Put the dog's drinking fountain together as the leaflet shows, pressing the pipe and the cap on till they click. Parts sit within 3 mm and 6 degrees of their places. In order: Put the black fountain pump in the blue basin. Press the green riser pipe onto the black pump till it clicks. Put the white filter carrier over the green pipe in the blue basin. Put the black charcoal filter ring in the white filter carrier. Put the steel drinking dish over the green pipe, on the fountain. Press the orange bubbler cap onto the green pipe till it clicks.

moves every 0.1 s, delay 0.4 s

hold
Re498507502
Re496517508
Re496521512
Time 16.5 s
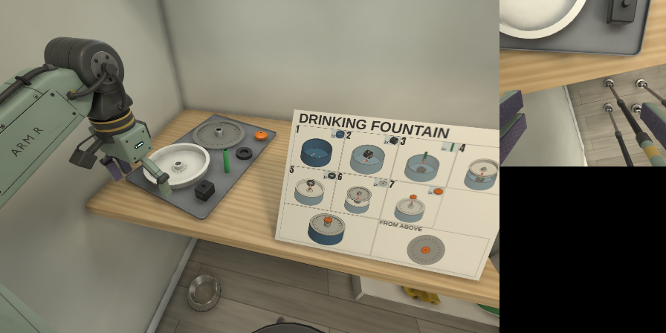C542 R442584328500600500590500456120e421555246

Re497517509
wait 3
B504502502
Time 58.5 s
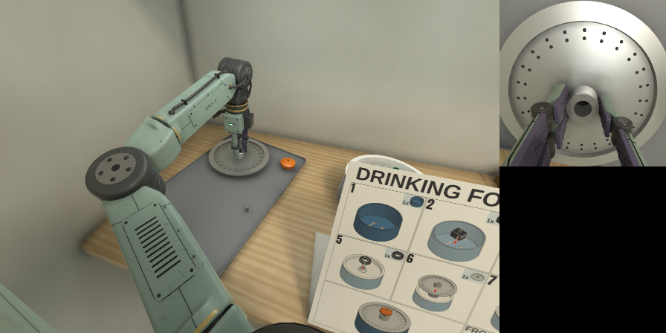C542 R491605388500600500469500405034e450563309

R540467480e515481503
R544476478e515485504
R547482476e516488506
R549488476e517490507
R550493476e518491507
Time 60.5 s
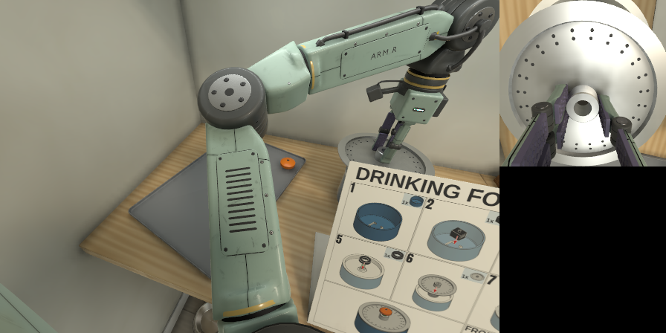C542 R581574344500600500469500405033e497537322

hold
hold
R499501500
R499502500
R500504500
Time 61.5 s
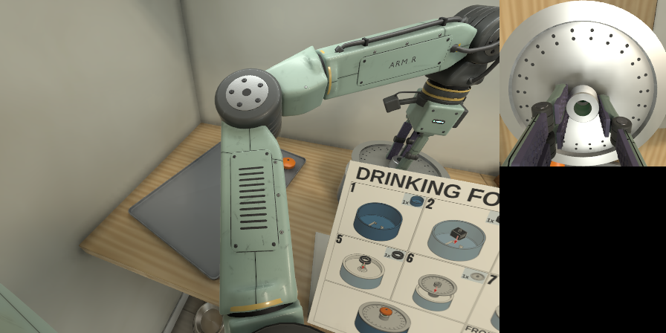C542 R587577340500600500469500405033e501538323

R500513500
R500509500
hold
hold
R500501500500500500516
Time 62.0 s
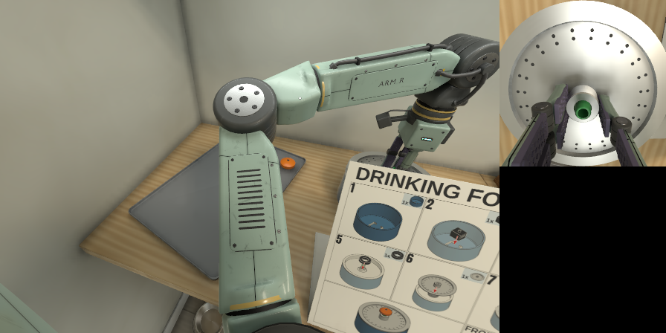C542 R587587340500600500468500405033e499542324

hold
hold
hold
hold
hold
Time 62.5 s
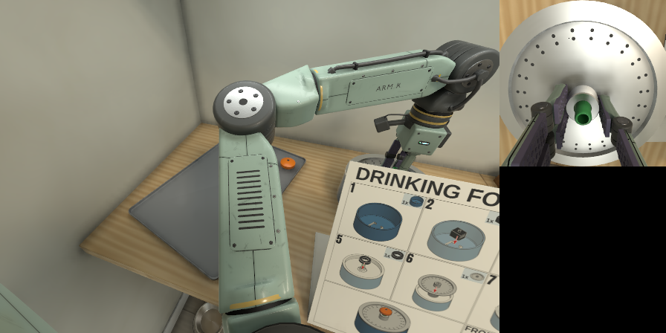C542 R587588341500600500469500405037e499543325

R500498500
R500490500
R499480500
R495470503e501486494
R489466508e497485492
R475475517e487491494
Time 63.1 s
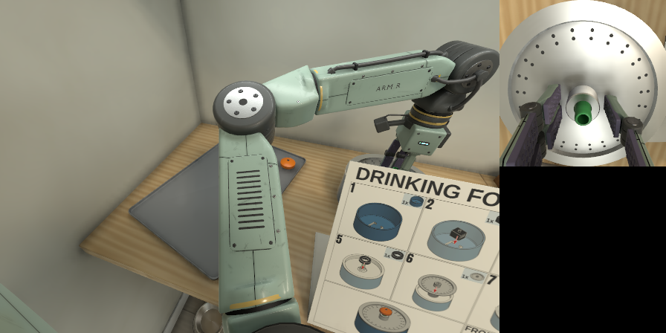C542 R587588341500600500469500405049e499543325

R463487525e476499496
R456496530e470504497
R453500532500500501513e470507496
R453503531e472508496
R453506532e473508496
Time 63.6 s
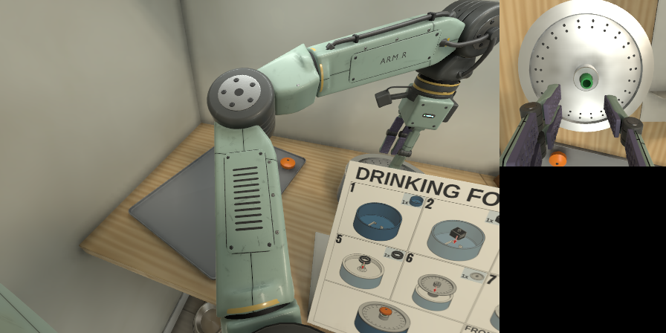C542 R581574344500600500469500405049e497538322

R454509532e475509496
R454514532e476512496
R457521529e477515497
R461528526e479517498
R469537521e481520499
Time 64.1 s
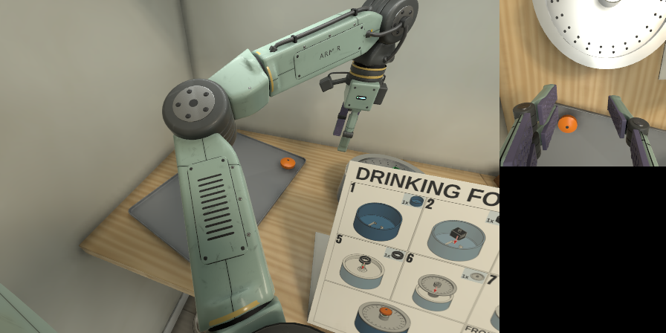C542 R556574361500600500469500405062e481541320

R477542516e484522500
R487536509e488519500
R495527504e493513500
R499514501
R500504500
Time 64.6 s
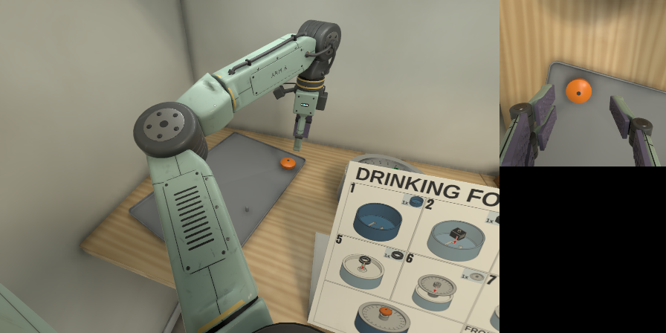C542 R534588376500600500469500405062e469550319

hold
hold
R500508500
R500517500
R500521500499501500500
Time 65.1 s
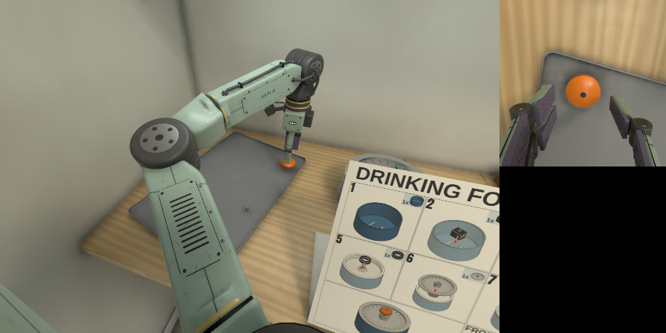C542 R531599378500600500469500405062e465556319

R501519500500501499460
R501512500500500499460
R500505500500500500460
R500501500500500500460
R500500500500500500460
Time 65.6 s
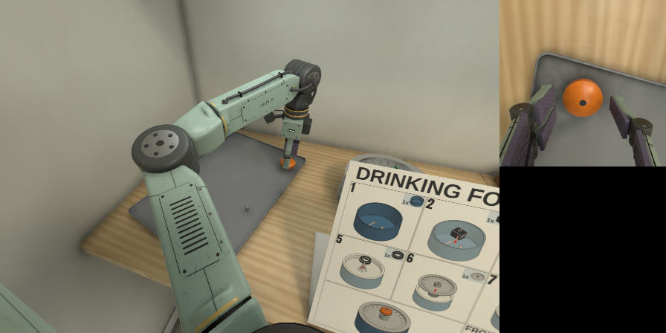C542 R531606378500600499468499405062e465559319

R500500500500500500490
R500500500500500500490
R500500500500500500490
hold
hold
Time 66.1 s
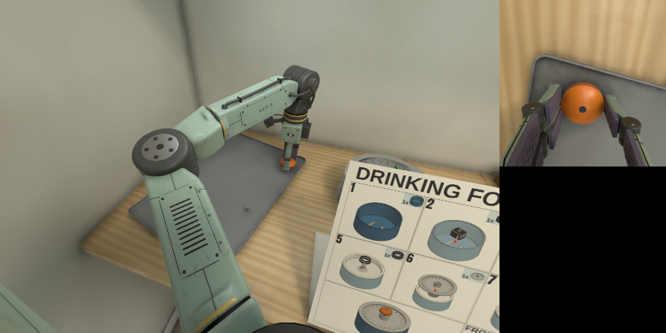C542 R531608378500600500468500405047e464561319

hold
R500491500e501492499
R501481499e503485498
R504466497
R507457495
R514454490
R521456485e517475500
R530462480e520477501
R535468477e522480502
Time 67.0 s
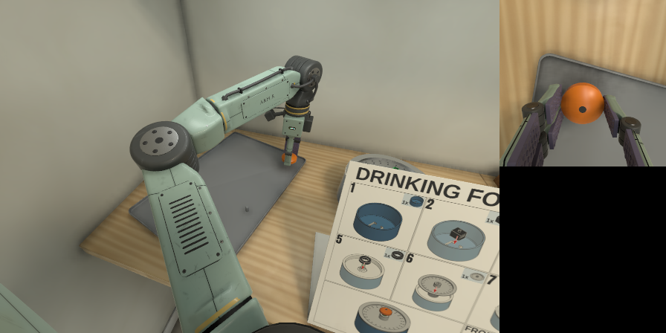C542 R532601378500600500468500405046e465556319

R539478474e523484503
R542483472e523487503
R544490470e524490504
R543494470e525492504
R543498471e526493504
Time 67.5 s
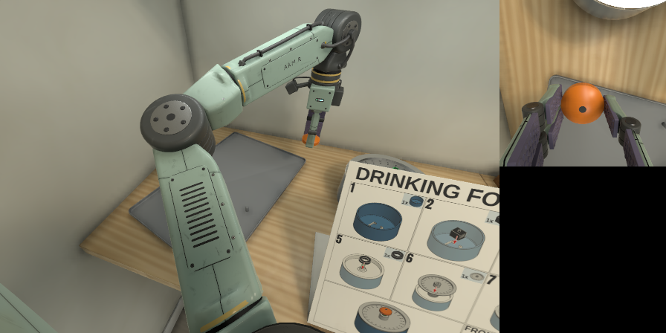C542 R544579369500600500468500405046e474545319

R544500470e528494504
R543502471e530495504
R540502473e529497503
R530503480e522498502
R519505487
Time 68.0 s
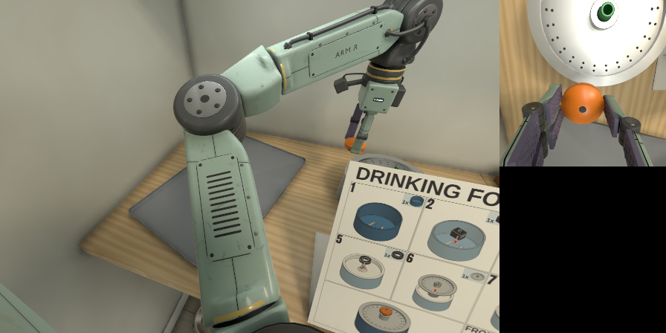C542 R568573353500600500468500405046e488539321

R509504494
R503501498
hold
R500500500
hold
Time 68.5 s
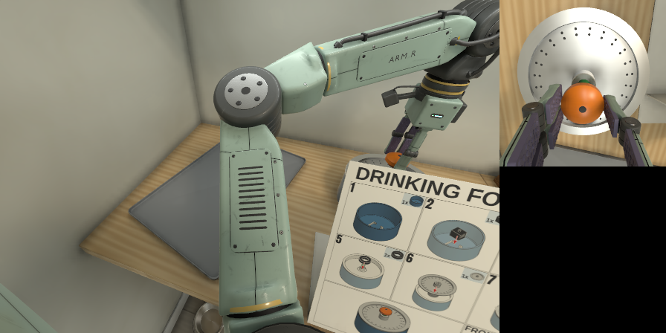C542 R586575341500600500468500405046e501537322

R499502500
R499504500
R500505501
R500506500
R500506500
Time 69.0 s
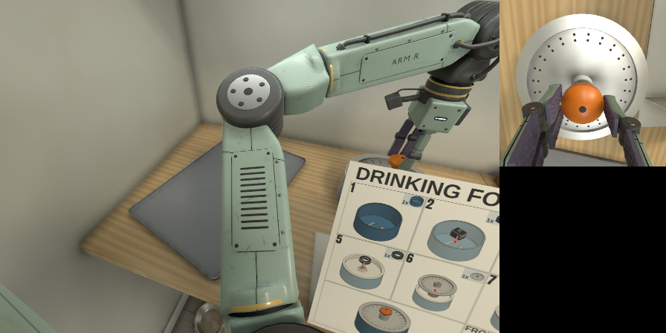C542 R587575340500600500468500405046e501538322

R500505500
R500505500
R500505500
R500505500
R500507500
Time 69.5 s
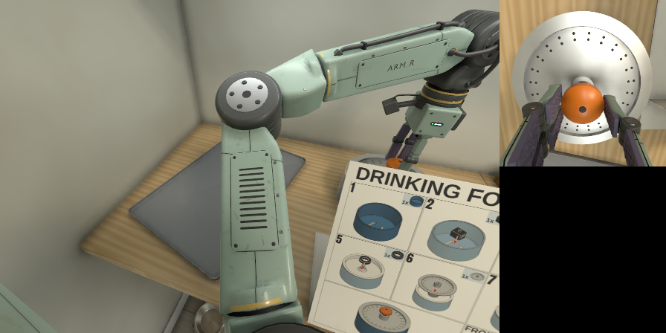C542 R587578340500600500468500405046e501539323

hold
R500501501500500500500
hold
hold
R500501500
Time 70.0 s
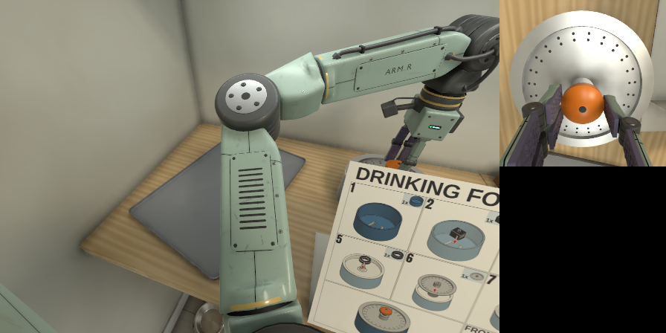C542 R587579340501600500468500405046e500540324

hold
hold
R500501500500500500516
R500501500500500501500
hold
hold
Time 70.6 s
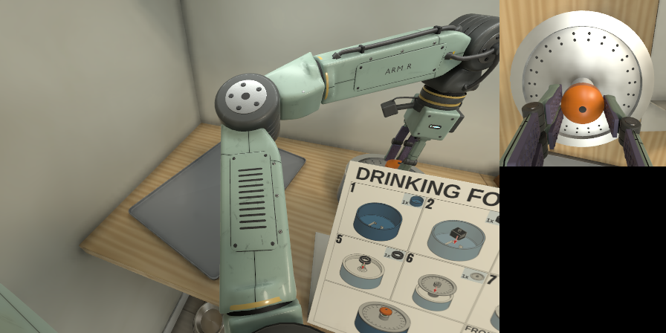C542 R587579340501600500468500405046e500540324

hold
R500494500
R500485500
R501473499
R503465497e509484492
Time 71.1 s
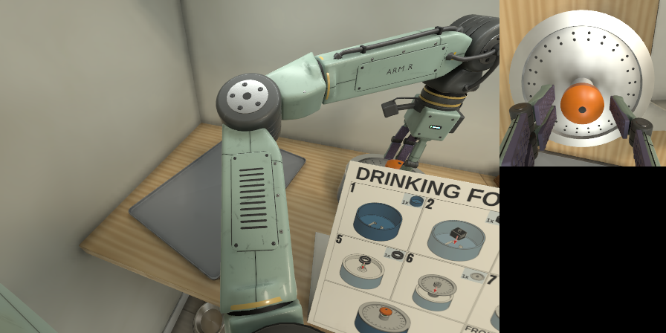C542 R587580340500600500468500405063e501540324

R510464488e516481490
R521469476e523482490
R530478467e530492495
R534488462e535501499
R530495466
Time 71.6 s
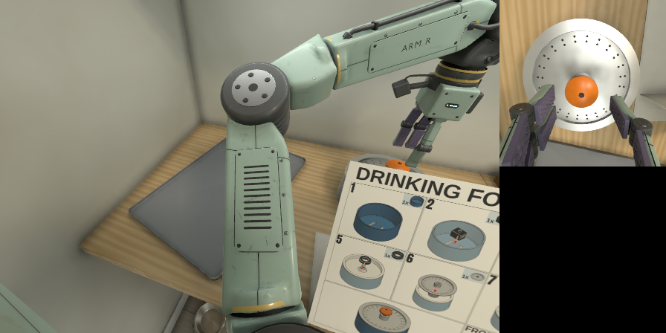C542 R588567339500600500468500405063e503536322

R522498475
R512498486500500500500
R505499494
R501500500500500500500
hold
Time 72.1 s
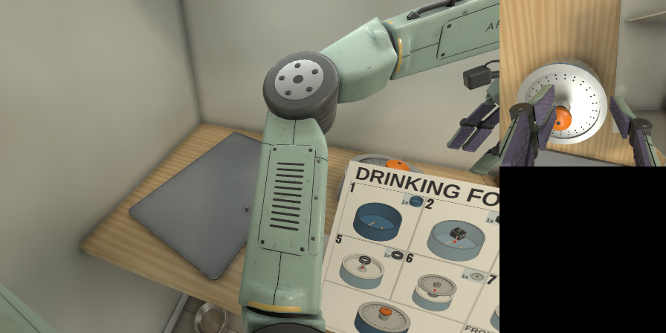C542 R603559322500600500468500405063e518532319

hold
hold
hold
hold
hold
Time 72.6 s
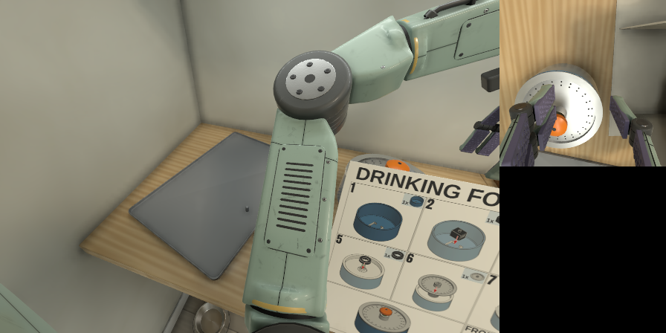C542 R605558320499600500468500405063e522531318

hold
hold
hold
hold
hold
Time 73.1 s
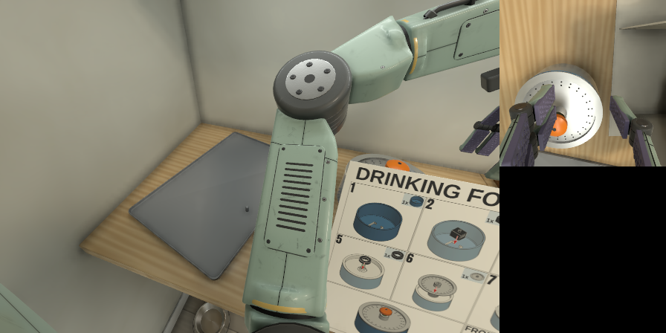C542 R605558320499600500468500405063e522531318

done
